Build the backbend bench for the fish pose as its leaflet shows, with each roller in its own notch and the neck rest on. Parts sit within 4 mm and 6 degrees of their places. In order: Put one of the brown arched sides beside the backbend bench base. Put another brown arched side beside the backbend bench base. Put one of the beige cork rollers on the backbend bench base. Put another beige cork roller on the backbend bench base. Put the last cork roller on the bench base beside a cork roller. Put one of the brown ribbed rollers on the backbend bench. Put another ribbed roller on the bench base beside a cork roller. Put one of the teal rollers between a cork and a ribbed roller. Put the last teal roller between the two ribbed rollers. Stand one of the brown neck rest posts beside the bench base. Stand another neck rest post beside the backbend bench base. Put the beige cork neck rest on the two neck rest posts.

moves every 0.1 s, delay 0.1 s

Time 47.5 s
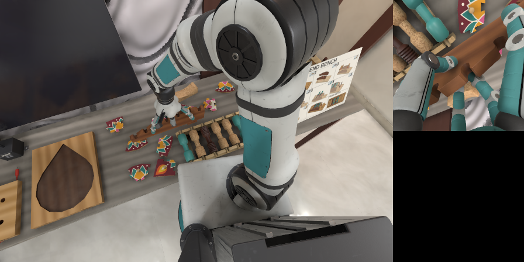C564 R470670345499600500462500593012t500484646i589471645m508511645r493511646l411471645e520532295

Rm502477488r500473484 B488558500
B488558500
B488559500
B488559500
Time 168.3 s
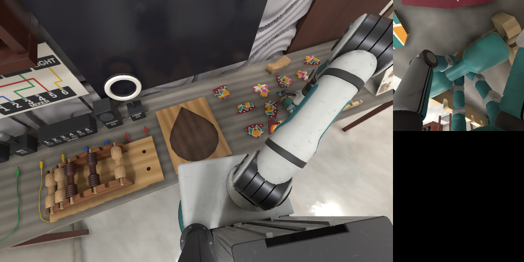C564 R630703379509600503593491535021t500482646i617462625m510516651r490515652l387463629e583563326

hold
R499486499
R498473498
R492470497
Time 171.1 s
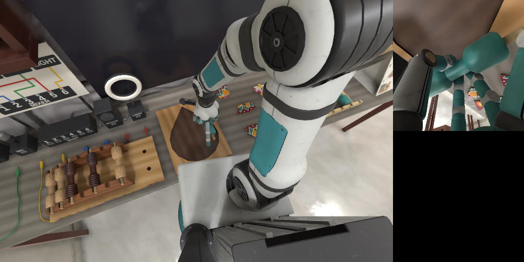C564 R506675346506600502594494535020t500481646i617462625m510514652r490514652l387463629e529530292

R451493479
R451493479499500502500
R451494478
R451494477499500502500
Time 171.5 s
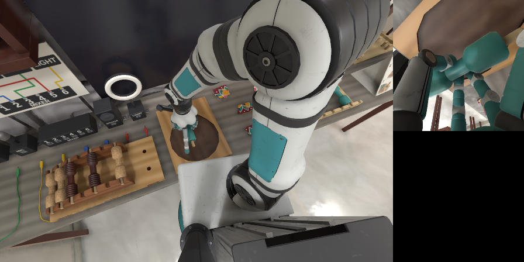C564 R484673337505600502594495535020t500481646i617462625m510514652r490514652l387463629e524530289

R451493476
R451493476499500502500
R451493476499500502500
R452494476499500502500
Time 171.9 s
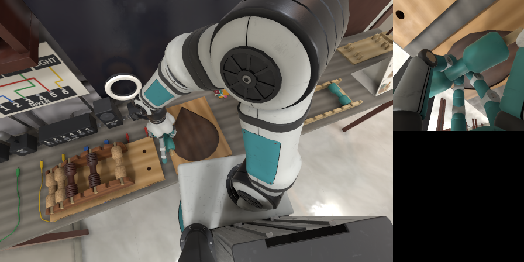C564 R460670325503600501594496535020t500481646i617462625m510514652r490514652l387463629e515531287

R452494476
R451493476499500502500
R451493476
R452494476
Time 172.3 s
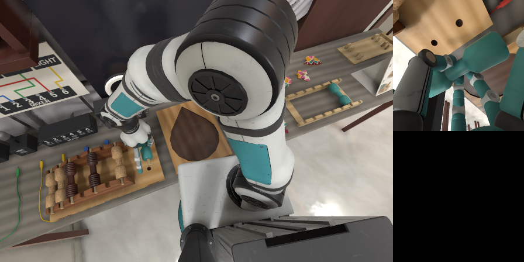C564 R441668316502600501594498535020t500481646i617462625m510514652r490514652l387463629e508533286

R452495476
R452496476
R454497477
R459500479499500502500
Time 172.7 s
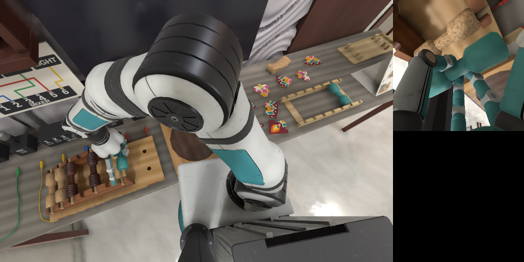C564 R420667305502600501594498535020t500481646i617462625m510514652r490514652l387463629e497538284

R465502482
R473505486
R481509489
R490514494
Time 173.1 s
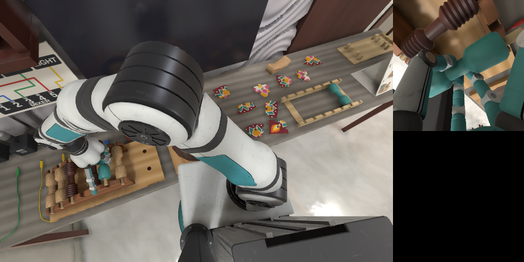C564 R406669298501600500594499535020t500481646i617462625m510514652r490514652l387463629e487545282

R497516498
R500511499
hold
hold
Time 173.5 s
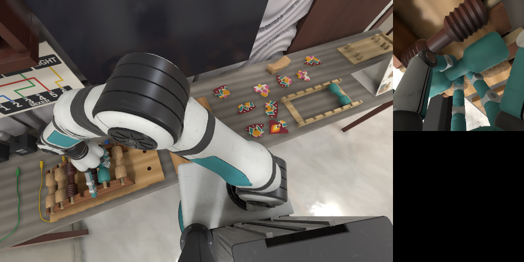C564 R403675297501600500594500535020t500481646i617462625m510514652r490514652l387463629e482548282

hold
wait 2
R503499501
hold
hold
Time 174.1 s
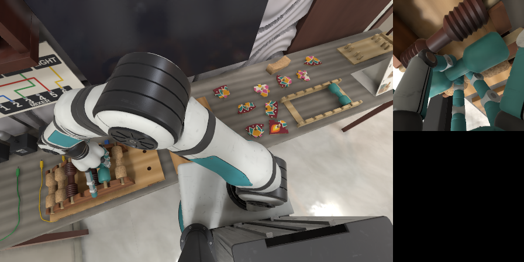C564 R404675297500600500594500535020t500481646i617462625m510514652r490514652l387463629e482548282

hold
R502499500
R503501500501499500500
R503502500
R502503500
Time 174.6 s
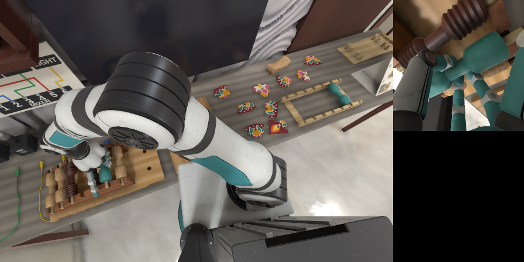C564 R404675297501600500593499536020t500481646i617462625m510514652r490514652l387463629e482548282

R501503500
R501503500
R501503500
R501504500
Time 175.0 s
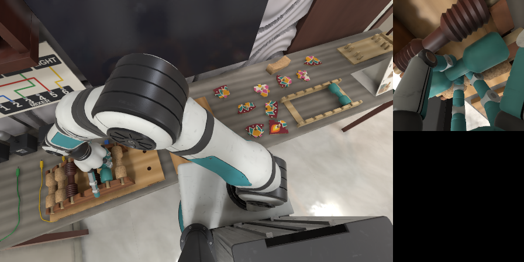C564 R405677297501600501593499536020t500481646i617462625m510514652r490514652l387463629e482549282

R501504500
R501503499t500501501
R501503499t500502501
R501503500t500504501
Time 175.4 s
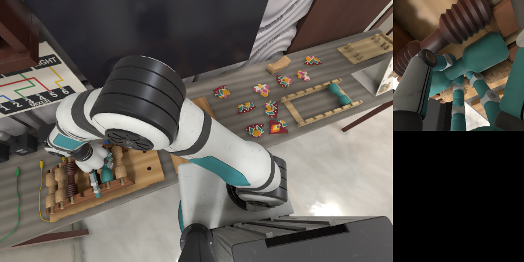C564 R405679297501600501593499536020t500479648i617462625m510513652r490513652l387463629e481550282

R500502500t500508498
Rt500511495
Rt500513492m498493497r502493497
hold
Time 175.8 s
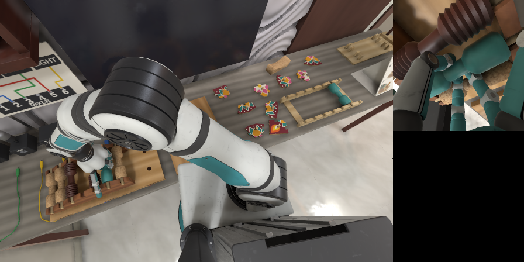C564 R405680297501600501593499536016t500480649i617462625m509511651r491511651l387463629e480550282

hold
R502494500t500492503m500495499r500495498
R502488500t500487505m501495499r500494498
R501486500t500485505m500494498r501492497
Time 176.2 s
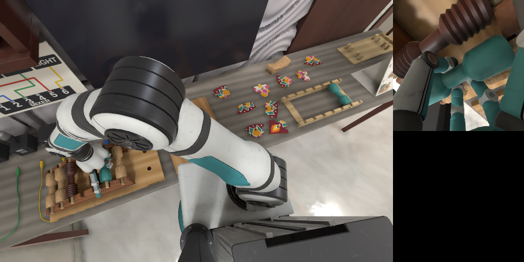C564 R405679297501600501593499536008t500482646i617462625m508505649r492505649l387463629e481550282

R501488500m498494497r502494497
R501493499t500501500m497494498r502494498
Rt500513496m498495498r502495498
Rt500523491
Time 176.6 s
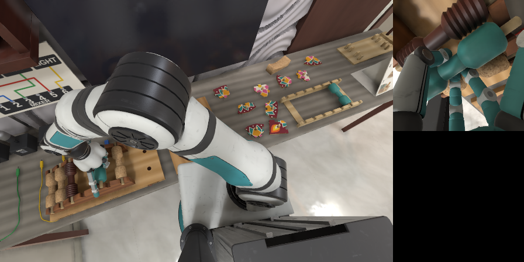C564 R405675297501600501593499536013t500471650i617462625m508500648r493499647l387463629e482548282

Rt500527488
Rt500524486
R504500501503500502500t500517489
R507501502507501503500
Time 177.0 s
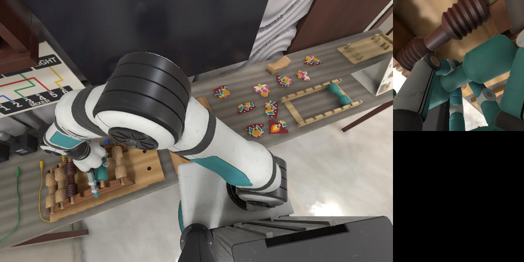C564 R405675297500600501593499536000t500491643i617462625m507501648r493501648l387463629e483548282

R508502501508501503500
R507502501506501502500
R504501501504500501500
hold
